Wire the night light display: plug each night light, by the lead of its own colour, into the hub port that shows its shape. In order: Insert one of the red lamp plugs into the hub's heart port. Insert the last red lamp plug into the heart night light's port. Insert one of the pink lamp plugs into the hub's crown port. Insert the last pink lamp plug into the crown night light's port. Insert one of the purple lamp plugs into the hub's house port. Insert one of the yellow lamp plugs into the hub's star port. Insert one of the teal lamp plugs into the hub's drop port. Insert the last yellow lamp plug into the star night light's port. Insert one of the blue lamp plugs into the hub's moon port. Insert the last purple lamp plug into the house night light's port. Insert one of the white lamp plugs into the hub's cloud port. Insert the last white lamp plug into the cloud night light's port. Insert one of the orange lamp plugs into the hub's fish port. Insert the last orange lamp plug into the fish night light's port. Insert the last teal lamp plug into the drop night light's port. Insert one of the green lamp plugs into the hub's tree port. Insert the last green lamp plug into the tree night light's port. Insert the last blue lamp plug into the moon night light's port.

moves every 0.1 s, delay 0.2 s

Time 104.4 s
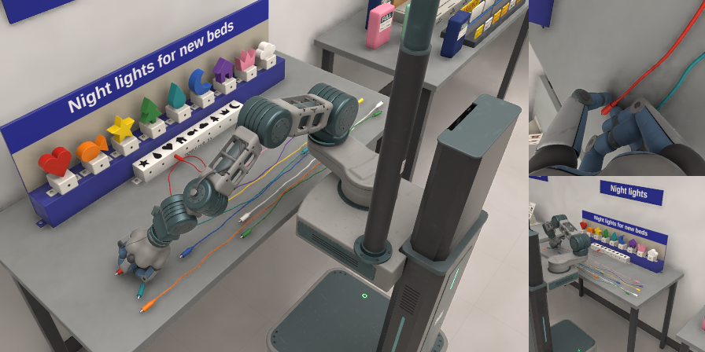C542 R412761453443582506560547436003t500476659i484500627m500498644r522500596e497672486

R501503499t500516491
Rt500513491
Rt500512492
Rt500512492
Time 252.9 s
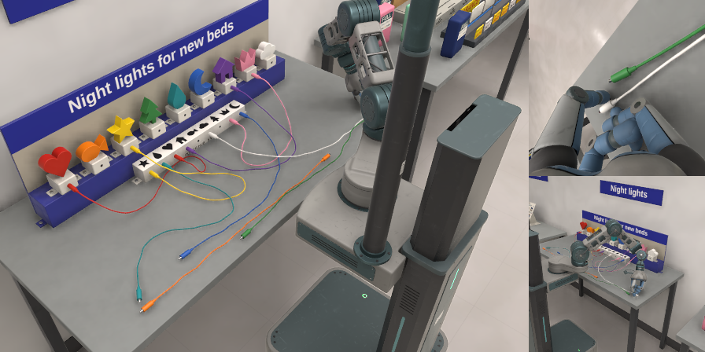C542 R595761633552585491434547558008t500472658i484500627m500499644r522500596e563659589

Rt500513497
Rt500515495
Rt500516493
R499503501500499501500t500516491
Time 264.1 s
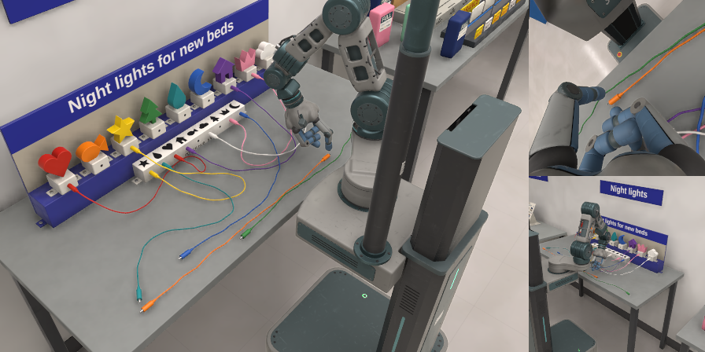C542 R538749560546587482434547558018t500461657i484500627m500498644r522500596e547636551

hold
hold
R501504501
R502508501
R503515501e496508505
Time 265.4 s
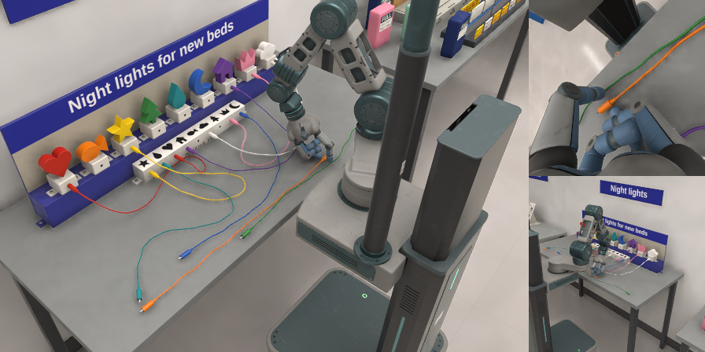C542 R540761560546587481433547557018t500461657i484500627m500498644r522500596e541641555

hold
Rt500511500
Rt500513501
Rt500513500
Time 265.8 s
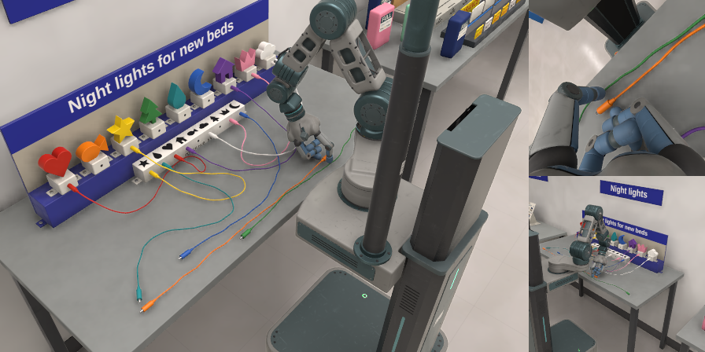C542 R540761560545587481433547558018t500461657i484500627m500498644r522500596e541641555

Rt500509500
Rt500509499
Rt500512498
Rt500514496
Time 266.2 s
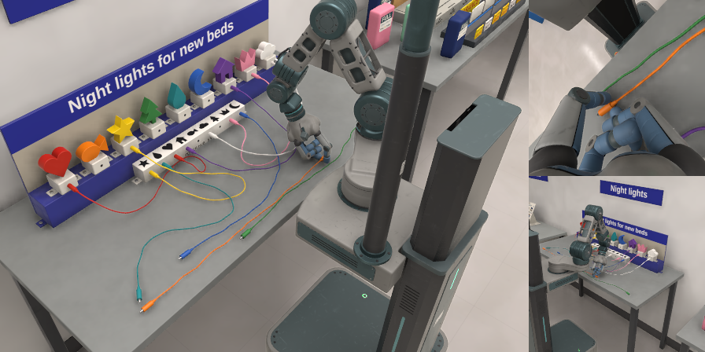C542 R540761560546587481433547558005t500474658i484500627m500498644r522500596e541641555

Rt500516494
R499502501501500500500t500517491
Rt500517490
Rt500515491
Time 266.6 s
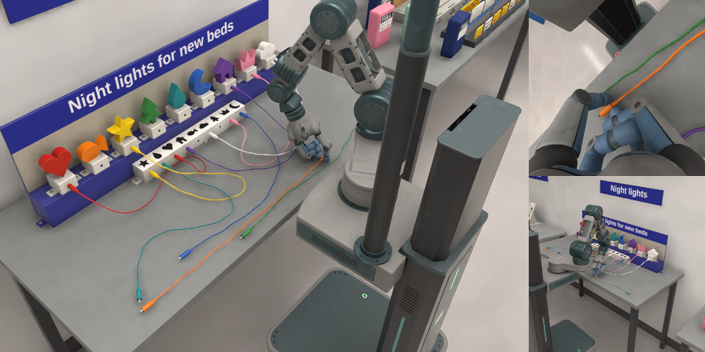C542 R540761560546587481433548557003t500477659i484500627m500499644r522500596e541641555

Rt500515491
Rt500515491
R499499501
R499493500
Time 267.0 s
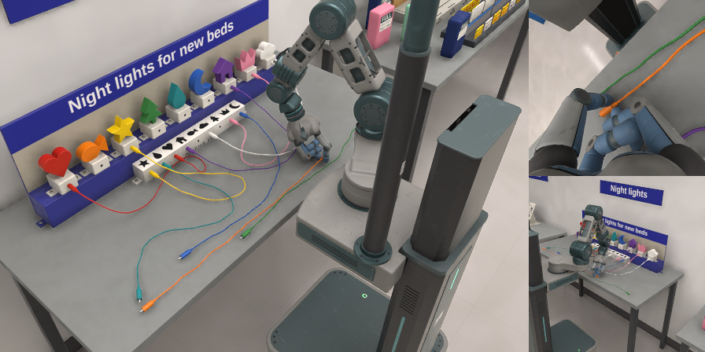C542 R540761560546587482434548558003t500478657i484500628m500499645r522500596e540641555

R497486499500498501500t500515494
R492478499501494501500
R484475498502489502500
R474477497502485503500
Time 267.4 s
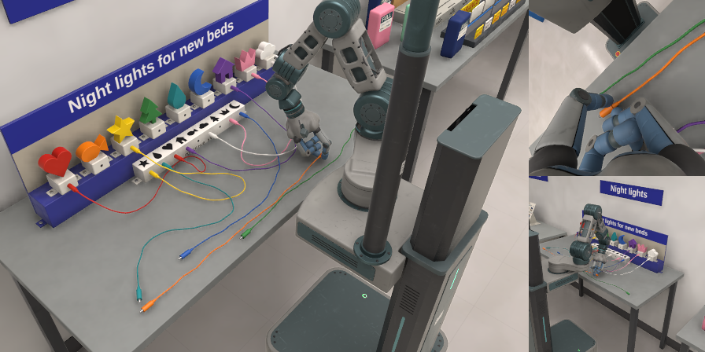C542 R539757560545587483432546556003t500479657i484500628m500500645r522500596e542640554

R467482497502483503500
R464487497501482503500
R463490497501482503500
R462492497501482504500
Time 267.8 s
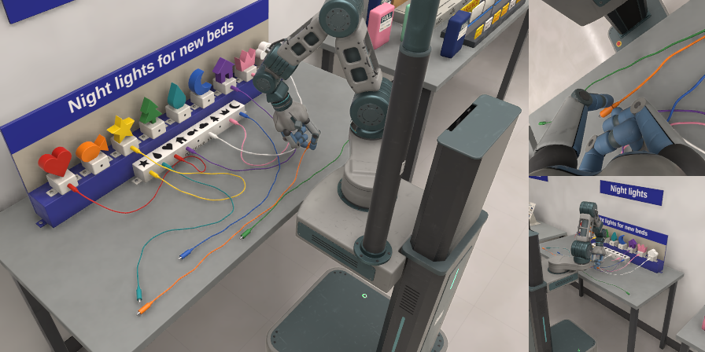C542 R527748560544590496419542541003t500479657i484500628m500501645r522500596e544635547

R462493497501482504500
R463493497501482504500
R463493497501482504500
R463494497501482504500
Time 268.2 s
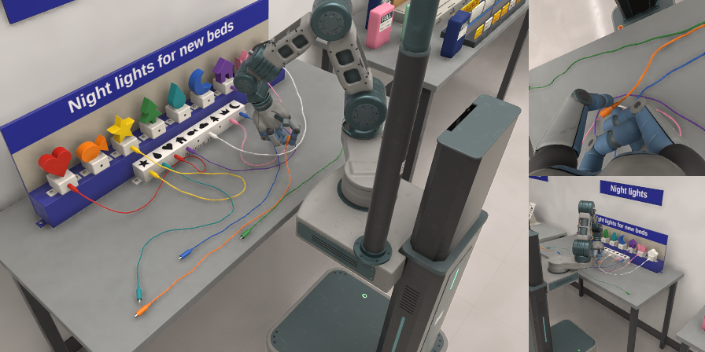C542 R511744559538592508409537517003t500479657i484500628m500501645r522500596e538635543

R463494497500482504500
R463494497500482504500
R464494497500482505500
R464494497500482505500
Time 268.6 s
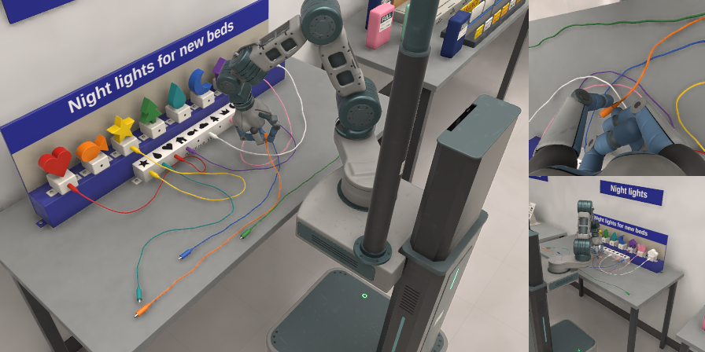C542 R494741559530594518405531492003t500479657i484500628m500501645r522500596e531636540

R464494498499482504500
R463496498499482504500
R463499498498482504500
R465502498498483504500
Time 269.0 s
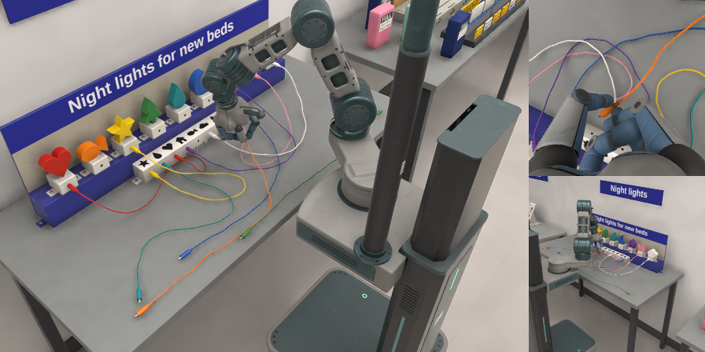C542 R478739558518596523409525467003t500479657i484500628m500501645r522500596e526637537

R469510499498483504500
R476521501498482504500
R481527504498482504500
R483525509498484503500e491514508
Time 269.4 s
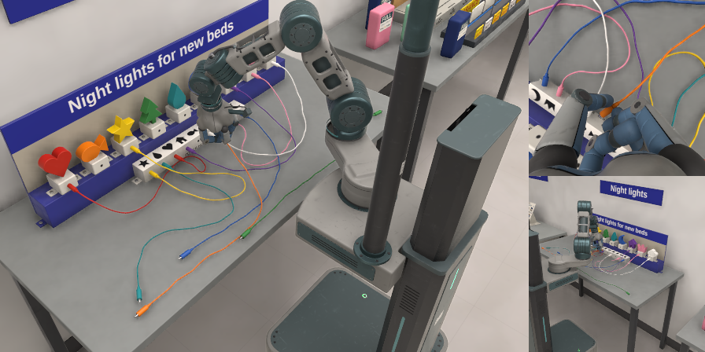C542 R463742558507597523420519443003t500479657i484500628m500501645r522500596e519639537

R483520512498488502500e491513509
R484514514498493502500
R486510512
R491506508
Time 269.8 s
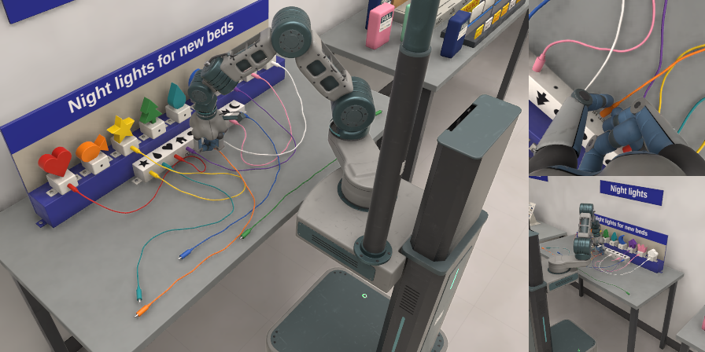C542 R456752562499598521433515427003t500479657i484500628m500501645r522500596e514645540

R495502505
R498501502
hold
R500500500
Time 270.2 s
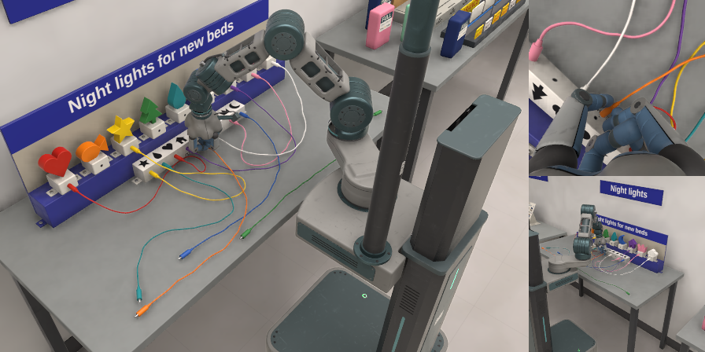C542 R452754565498598521434514426003t500479657i484500628m500501645r522500596e510647542

hold
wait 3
R501500502500497500500
R502500503500495500500
R500500503
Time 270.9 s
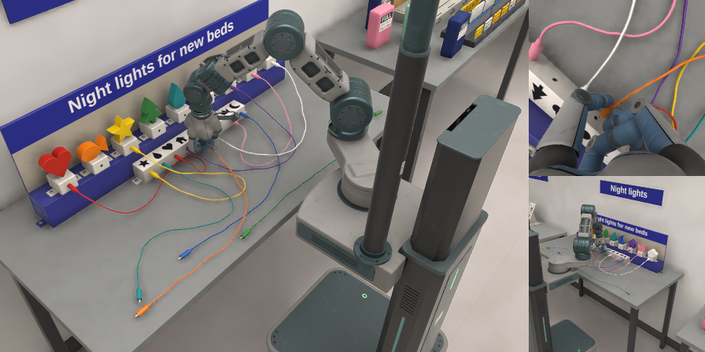C542 R452754565498598521434514426003t500479657i484500628m500501645r522500596e510648542

R498500503
R496501504
R496500504
R496499503
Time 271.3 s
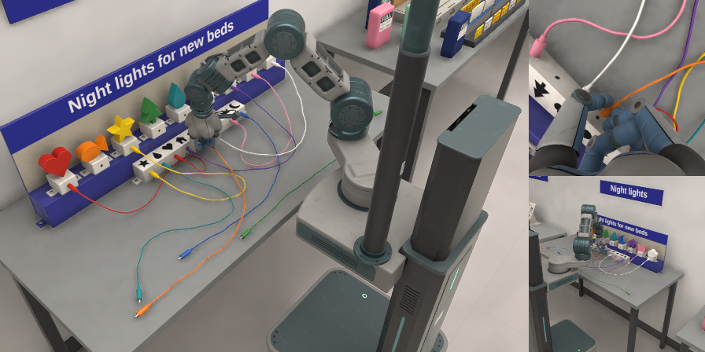C542 R452754567497598520437514424003t500479657i484500628m500501645r522500596e510648543

R496499502
R497500503
R497500503
R497500502500500500500
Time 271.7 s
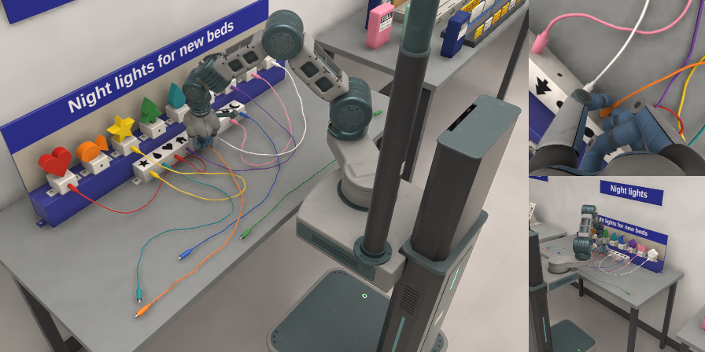C542 R450754568497598520437514423003t500479657i484500628m500501645r522500596e509648543

hold
hold
hold
hold
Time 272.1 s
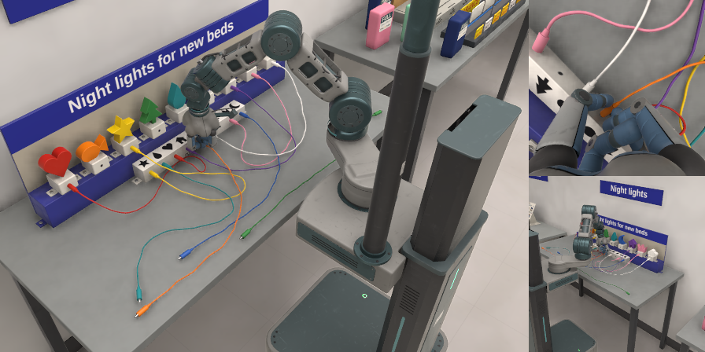C542 R450754568497598520437514424003t500479657i484500628m500501645r522500596e508649543

R498500502
R497500503
R496499503
R496499504
hold
R497500503
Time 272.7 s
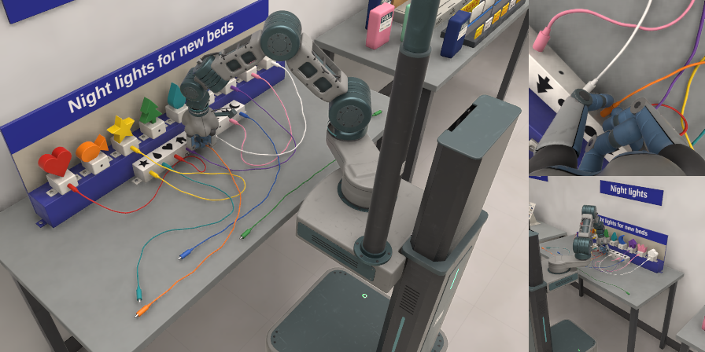C542 R449754569497598520437514424003t500479657i484500628m500501645r522500596e508649544

R497500503
hold
hold
R499499501
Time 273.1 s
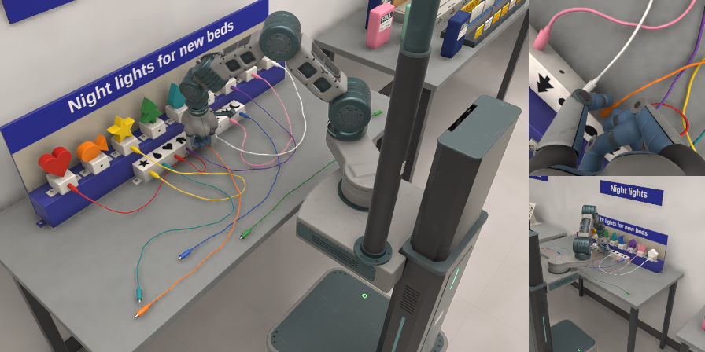C542 R449754569498598520437514423003t500479657i484500628m500501645r522500596e508649544

R500499499
hold
hold
Rt500487500m500491495
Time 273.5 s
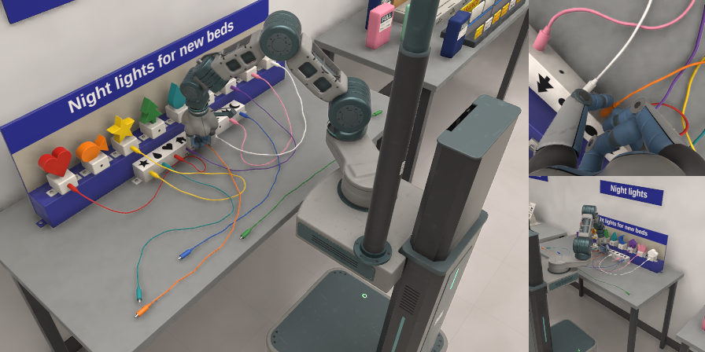C542 R449754569497598520437514424003t500479657i484500628m500501646r522500596e508649543

Rt500491497m500488491
Rt500491497m500489491
Rt500488499
Rt500490502
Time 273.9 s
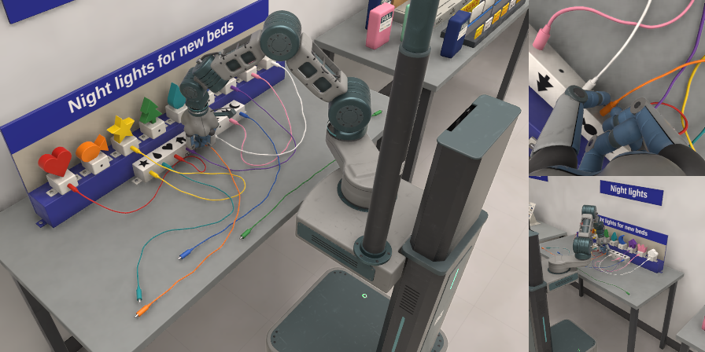C542 R449754569497598520437514423009t500471655i484500628m500498645r522500596e508649543

Rt500493503
hold
hold
hold
hold
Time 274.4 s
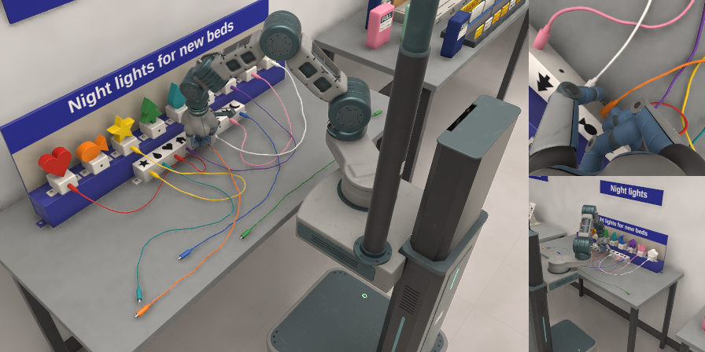C542 R449754569497598520437514423018t500461657i484500627m500498644r522500596e508649543

R501495497
R502488493500499500500
R502477487501496500500
R501467482502493499500
R501460477502489499500
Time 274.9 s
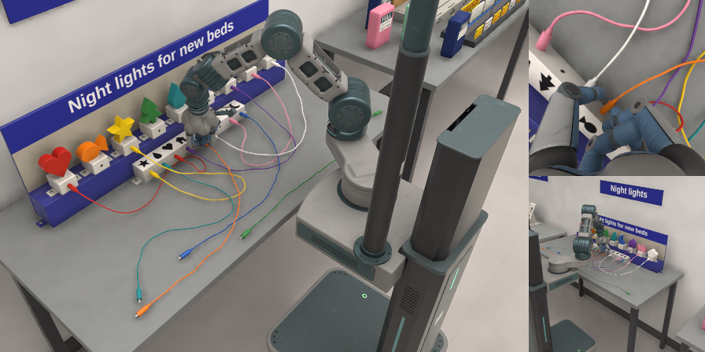C542 R449752568497598520437514423018t500461657i484500627m500498644r522500596e509647543

R500459471503486499500
R498470461504484499500
R496485450504484499500
R495497445504484499500
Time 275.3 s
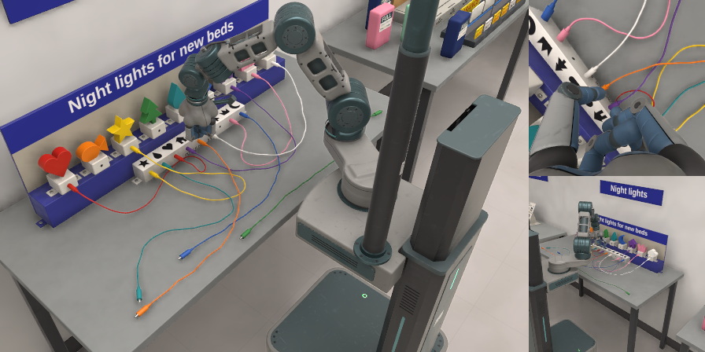C542 R450736558494597523450517415018t500461657i484500627m500498644r522500596e517640537

R496503445504484499500
R495506446504484500500
R496508445504484501500
R496509445503484501500
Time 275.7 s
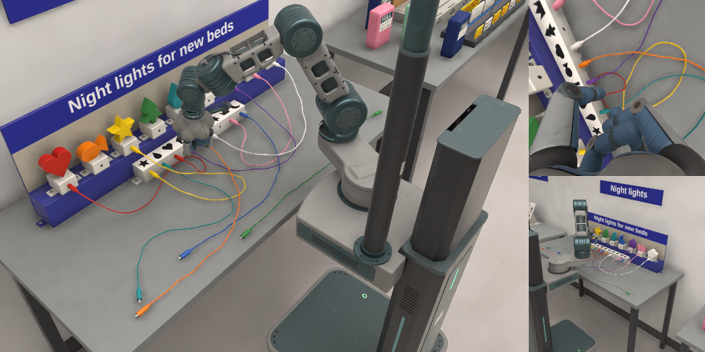C542 R447732536489596527472523407018t500461657i484500627m500498644r522500596e517638527

R496509446503484501500e493507475
R496509446503484501500e494508473
R497508446503484501500e493507472
R496508446503483502500e493508471
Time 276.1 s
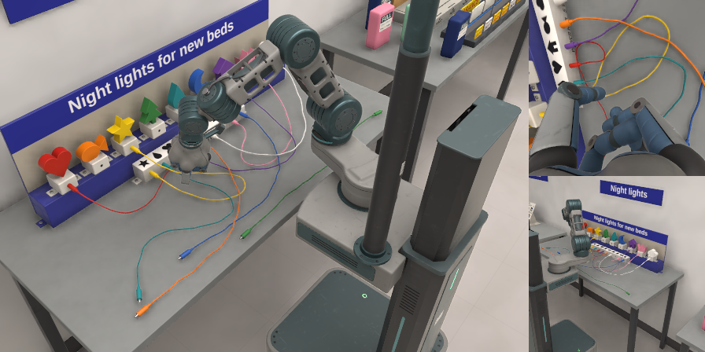C542 R444736512481594529495528404018t500461657i484500627m500498644r522500596e513640516

R495509446503483502500e492507470
R496508447503484502500e493509469
R496508447503484502500
R497508447503484503500
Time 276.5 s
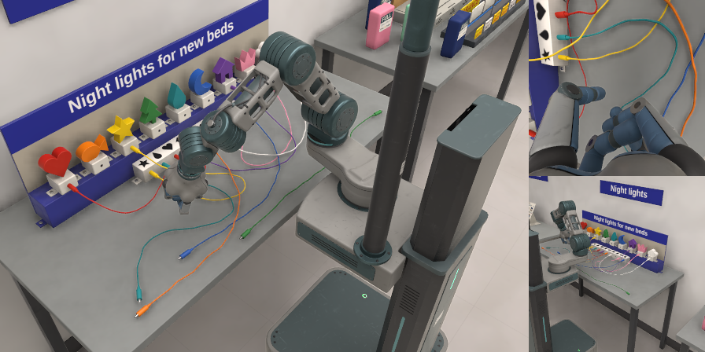C542 R442740489472592528518533407018t500461657i484500627m500498644r522500596e510643503

R496508447503483503500
R496508447502483503500
R496508448502484503500
R496508448502484503500
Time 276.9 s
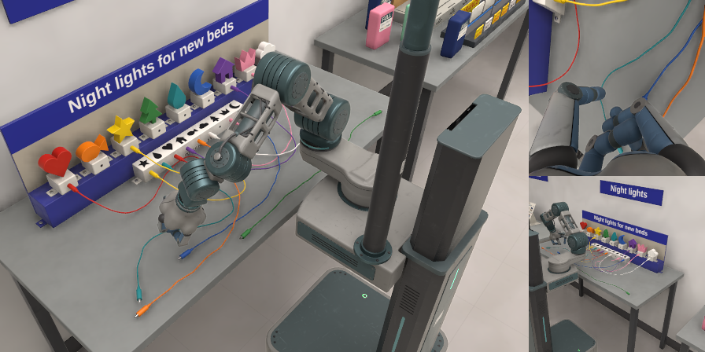C542 R439743466463590525538539416018t500461657i484500627m500498644r522500596e507647489

R496508448502484503500
R496508452501485504500
R496507457501486504500
R497505465501488503500
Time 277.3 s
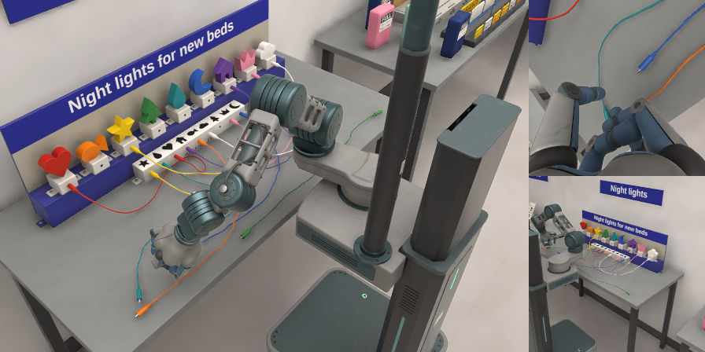C542 R436747443455587518556543429018t500461657i484500627m500498644r522500596e504652475

R498504472500491502500
R498503482500495501500
R499501490500497501500
R500500495
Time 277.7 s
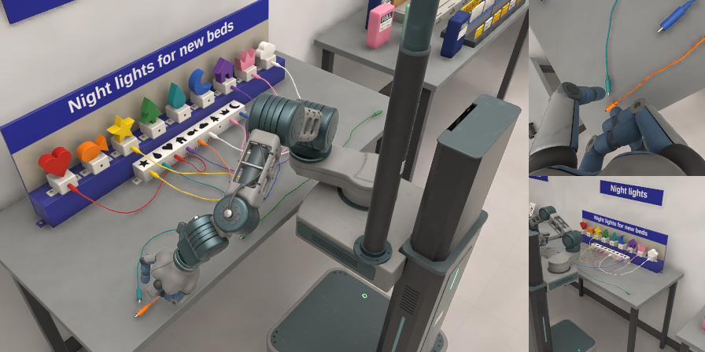C542 R435749427449585511565547440018t500461657i484500627m500498644r522500596e503657466

R500500499
hold
hold
hold
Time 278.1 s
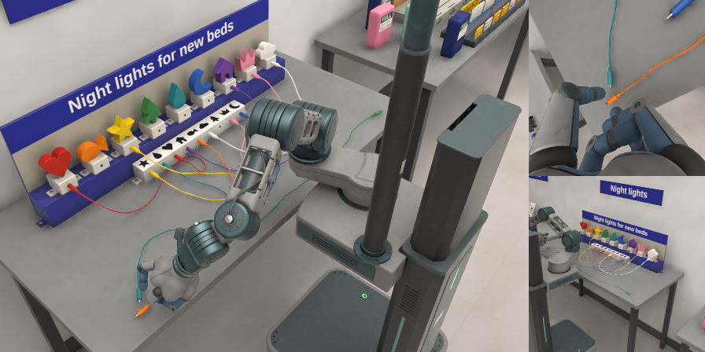C542 R434750424448585509567547442018t500461657i484500627m500498644r522500596e503657464

R498503500
R496508499
R493515498
R492519497499499500500
R494520497e494515496
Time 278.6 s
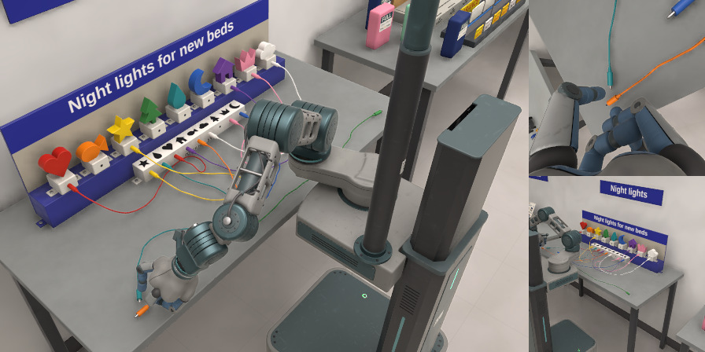C542 R433751424448585510566547442018t500461657i484500627m500498644r522500596e502659464

R497517499
R499511499
R500507500
hold
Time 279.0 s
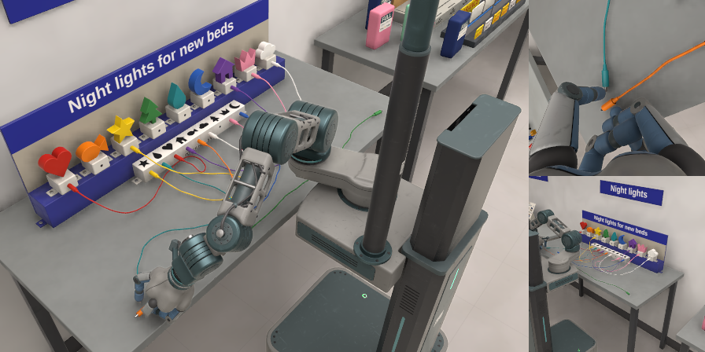C542 R431760423448585509567547443018t500461657i484500627m500498644r522500596e500664462

hold
hold
hold
Rt500511502
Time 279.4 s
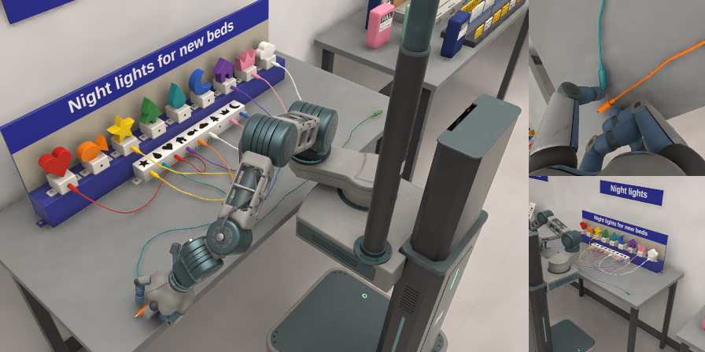C542 R431761423448585509567547442018t500461657i484500627m500498644r522500596e500665461

Rt500510503
Rt500509502
hold
Rt500503500
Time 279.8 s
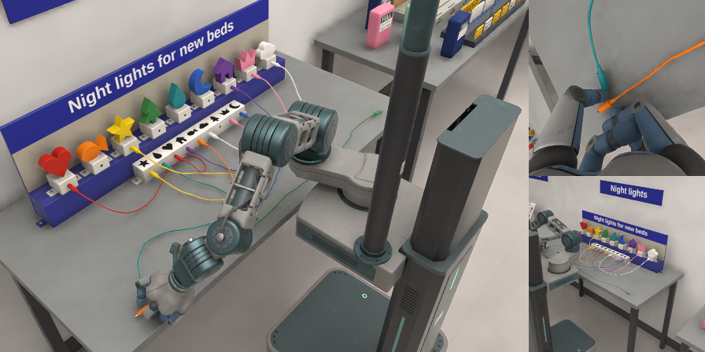C542 R431761423448585508567547443010t500469660i484500627m500498644r522500596e500665461

Rt500505500
R500500500t500506500
Rt500505500
R500501500500500499500
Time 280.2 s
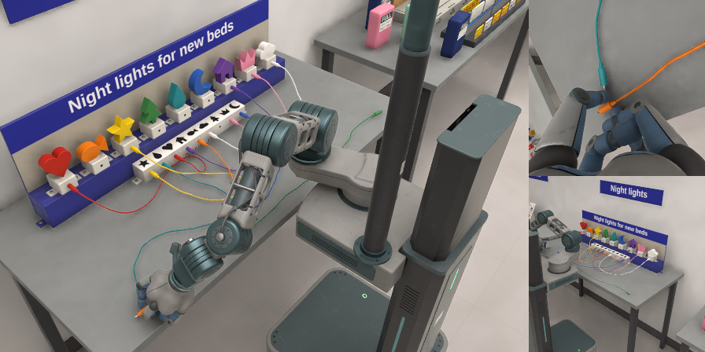C542 R430761423448585509567547442007t500472661i484500627m500498644r522500596e500665461

hold
hold
R501502499
R501501499
R501497499
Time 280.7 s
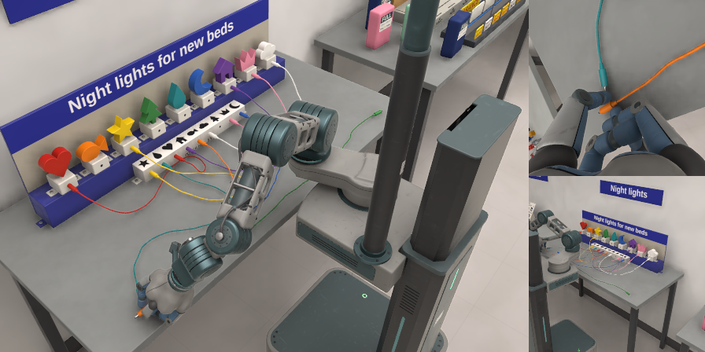C542 R430761423448585509567547442006t500473661i484500627m500498644r522500596e499665461

R500491500499501499500
R498481505498504498500
R495474511497508497500
R492474519495513496500
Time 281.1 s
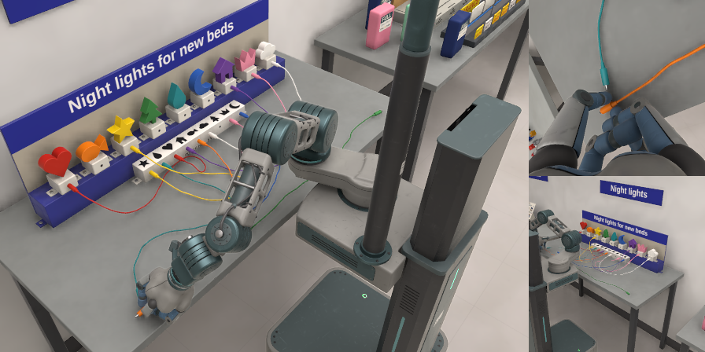C542 R430758423449585509567546441004t500475661i484500627m500498644r522500596e500664462

R489478525494515495500
R487482530493516494500
R487485532493516495500
R487488533493516495500
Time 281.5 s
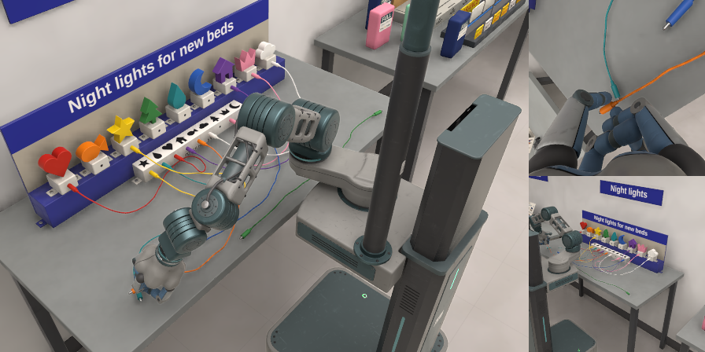C542 R427748432456589511557537426004t500475661i484500627m500498644r522500596e498658469

R487490534493516496500
R486490534492516497500
R487490534492516497500e494497526
R486490535492516497500e495500528
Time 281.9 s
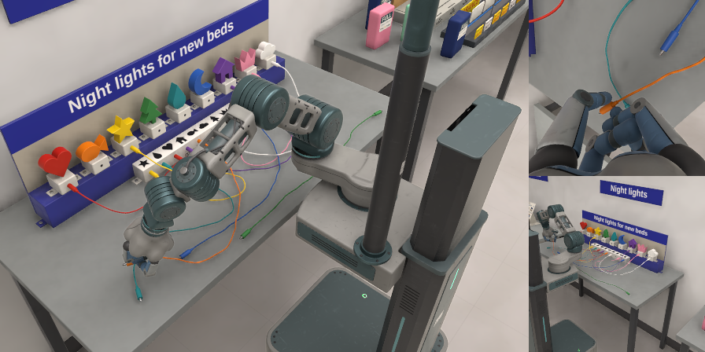C542 R422743446464593510538525411004t500475661i484500627m500498644r522500596e495654480

R486491535491516498500e494499527
R487491535491516498500
R487491534492516499500
R487491534492516500500
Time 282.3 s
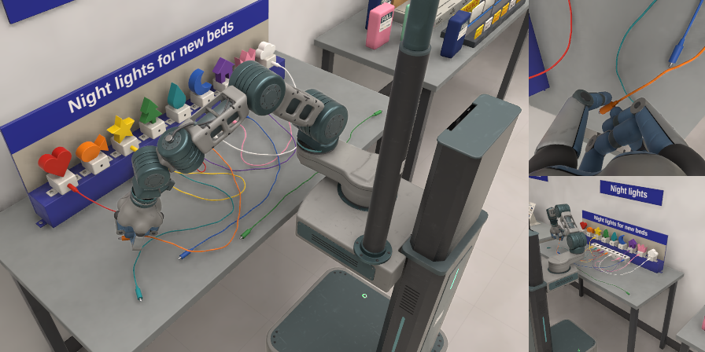C542 R417739461469595506516512402004t500475661i484500627m500498644r522500596e493653491

R487491535491516500500
R487491536491516500500
R486491536491516501500
R487491535492516502500
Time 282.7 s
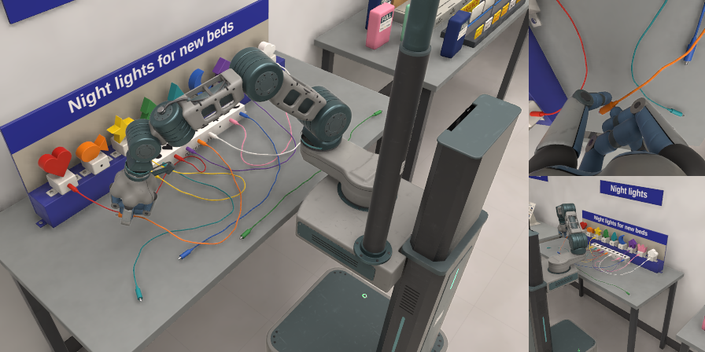C542 R411735476471596502492499400004t500475661i484500627m500498644r522500596e493651502

R487491536492516503500
R488491535492516503500
R488492536492516503500
R487494535492516504500
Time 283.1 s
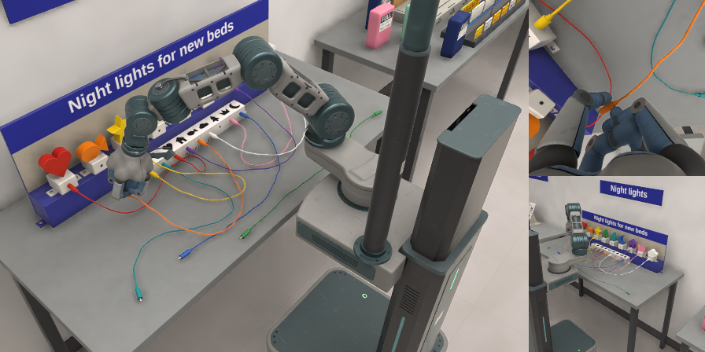C542 R406731492467594498468487406004t500475661i484500627m500498644r522500596e493650513

R486497535492516504500
R484503529493514504500
R482508523495512504500
R481510518497508503500
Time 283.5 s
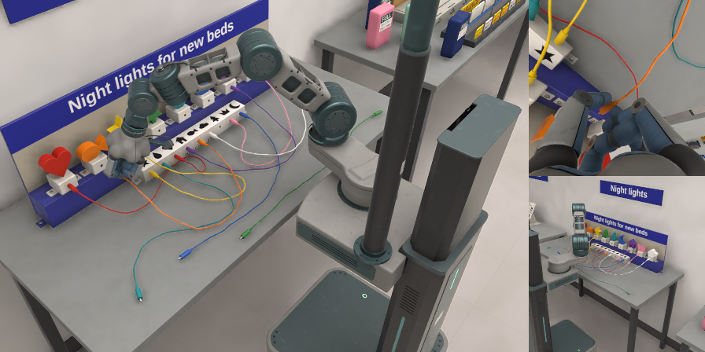C542 R400729507461592496448474419004t500475661i484500627m500498644r522500596e494649521

R483509515498504502500
R488506510499502501500
R493503505
R497501502
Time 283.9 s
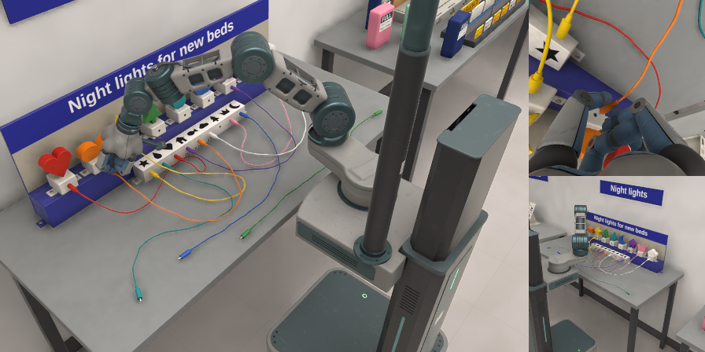C542 R393734515457590496441469426004t500475661i484500627m500498644r522500596e490653525

hold
hold
R500500500
hold
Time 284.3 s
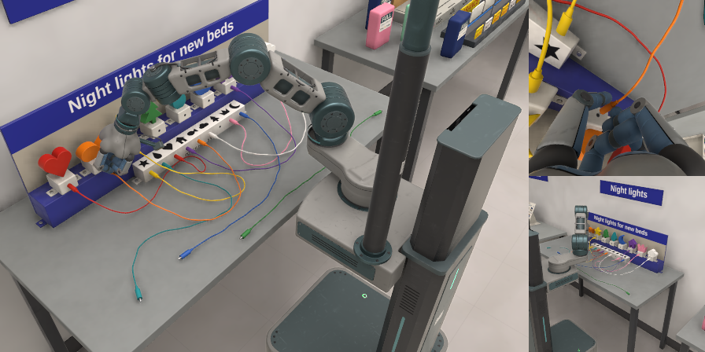C542 R392734516457590496441468426004t500475661i484500627m500498644r522500596e488654525

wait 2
R499499499500501499500
R499499498
R498499499500501499500
R497499502
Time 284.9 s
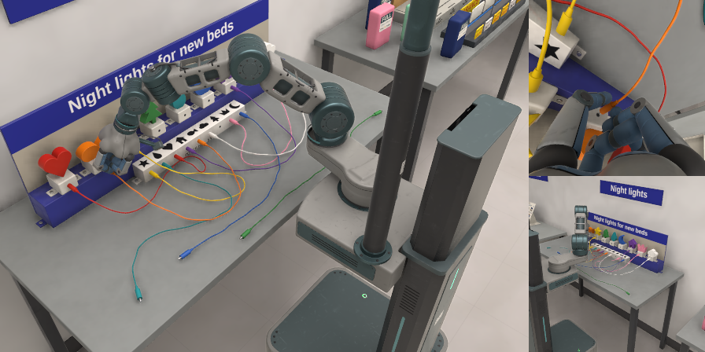C542 R391734515458591496440469426004t500475661i484500627m500498644r522500596e488655525

R496500503
R496500503
R496499503
R497500504
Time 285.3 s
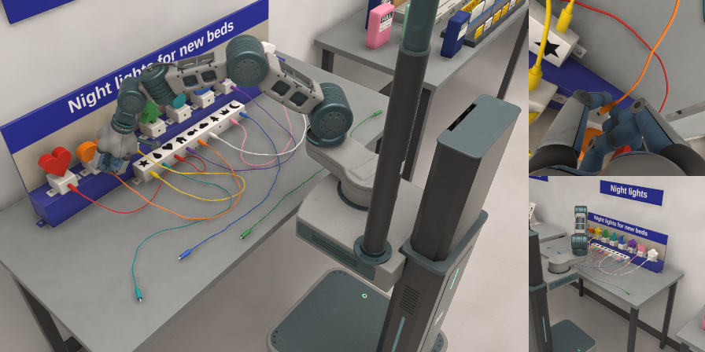C542 R390734516458591496439469427004t500475661i484500627m500498644r522500596e487655525

R497500504
R497500503
hold
hold
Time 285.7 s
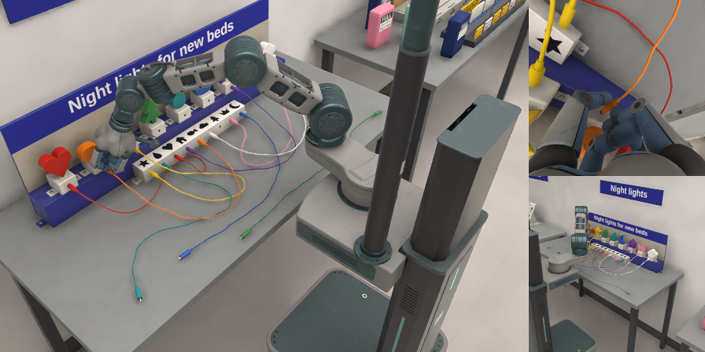C542 R389734518458591496439469427004t500475661i484500627m500498644r522500596e486656525

hold
R499499501
R498499502
R497500502
R498500502
